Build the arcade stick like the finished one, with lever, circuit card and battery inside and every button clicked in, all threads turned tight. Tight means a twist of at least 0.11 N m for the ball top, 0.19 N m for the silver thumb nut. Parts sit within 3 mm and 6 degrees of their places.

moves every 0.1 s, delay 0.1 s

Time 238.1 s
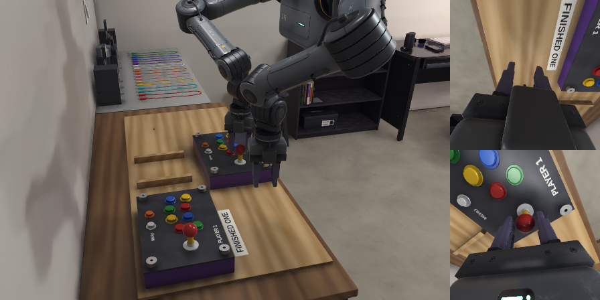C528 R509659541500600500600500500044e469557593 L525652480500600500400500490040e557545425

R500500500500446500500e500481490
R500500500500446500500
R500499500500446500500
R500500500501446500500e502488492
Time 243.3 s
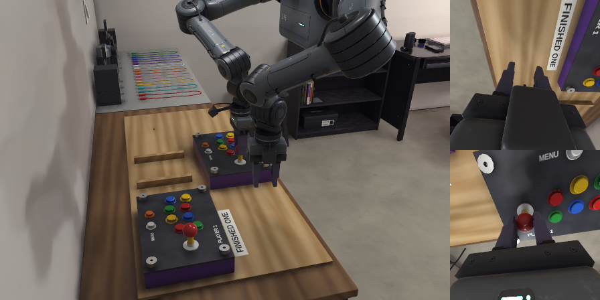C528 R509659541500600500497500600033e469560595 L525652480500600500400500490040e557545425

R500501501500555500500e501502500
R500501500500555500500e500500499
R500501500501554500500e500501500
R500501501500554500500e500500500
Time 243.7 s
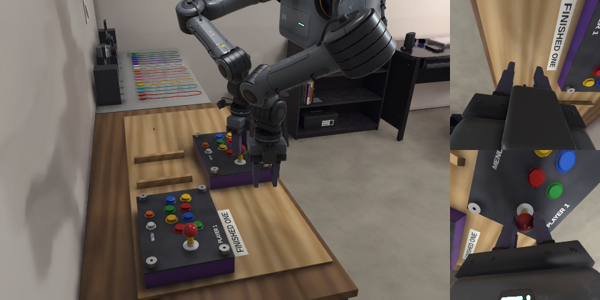C528 R509659541500600500572500570033e470561595 L525652480500600500400500490040e557545425

R500501501500555500500e500501501
R500501501500554500500e500500500
R500501500500554500500
R500501500500554500500e500504502
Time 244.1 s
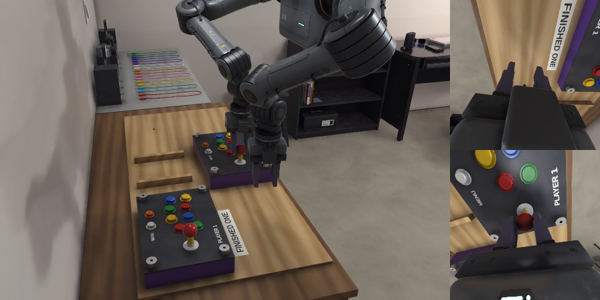C528 R509659541500600500600500494033e470562595 L525652480500600500400500490040e557545425

R500501501500551500510e500499499
R500501501500532499500
hold
R500501501500501500500
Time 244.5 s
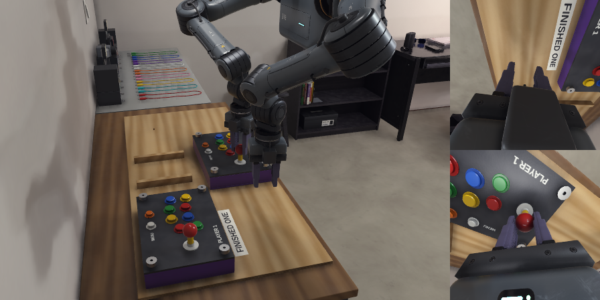C528 R509659541500600500579500439033e470562596 L525652480500600500400500490040e557545425

hold
R500499499
R500499499500496500500
R500500500500476500500
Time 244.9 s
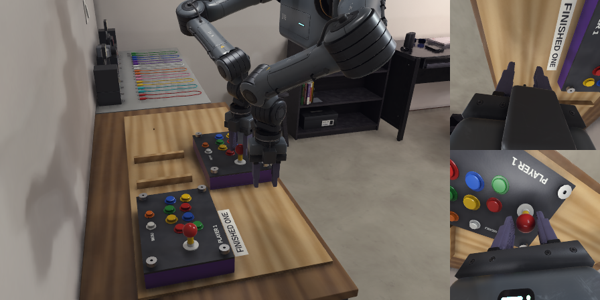C528 R509659541500600500580500440043e470562596 L525652480500600500400500490040e557545425

R500500500500455500500e499484491
R500500500500446500500
R500500500500444500500
R500500500500444500500e501482489
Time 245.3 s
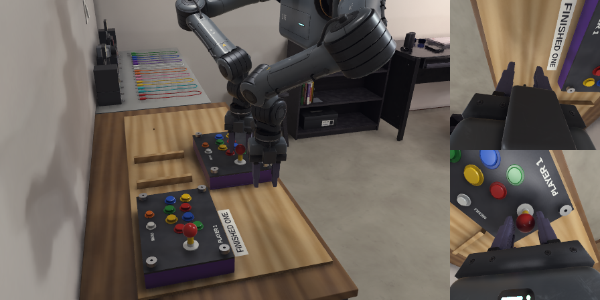C528 R509659541500600500600500502043e469555592 L525652480500600500400500490040e557545425

R500500500500444500500
R500499500500444500500
R500500501500444500500e502489493
R500500500500444500500e503492493
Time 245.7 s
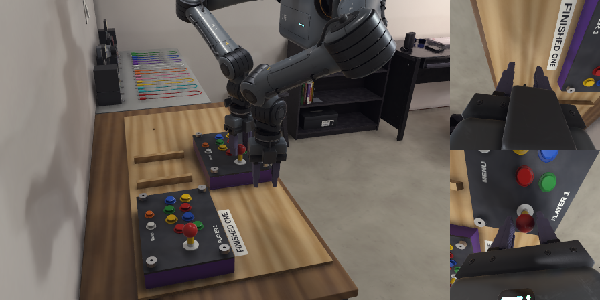C528 R509659541500600500564500577043e470548588 L525652480500600500400500490040e557545425

R500500500500444500500e501498498
R500500500500444500500e500500500
R500500500500444500500e500500500
R500499499500445500500e500500500
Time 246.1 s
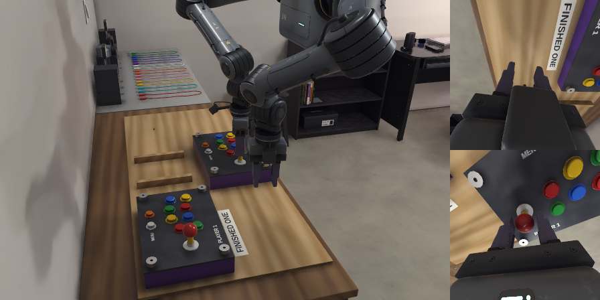C528 R509659541500600500484500599043e470547587 L525652481500600500400500490040e557545425

R500500500500444500500e500500500
R500500500500444500500e500500500
R500500500500444500500e500500500
R500500500500444500500e499502502
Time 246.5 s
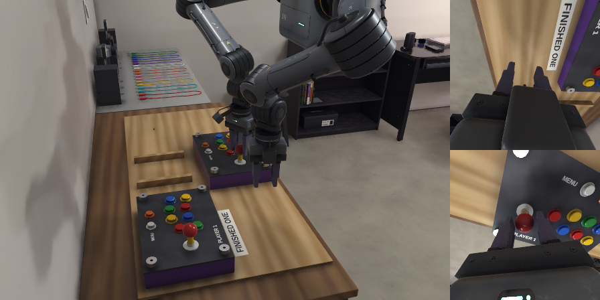C528 R509659541500600500415500552043e470547587 L525652481500600500400500490040e557545425

R500500500500444500500e499502502
R500500500500444500500e500497499
R500500500500444500500e500500500
R500500500500444500500e500500500
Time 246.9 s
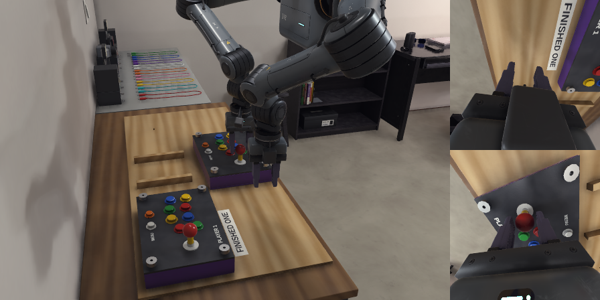C528 R509659541500600500405500470043e470547587 L525652480500600500400500490040e557545425

R500500500500448499484e499501502
R500500500500468500500
R500500500500489500500
hold
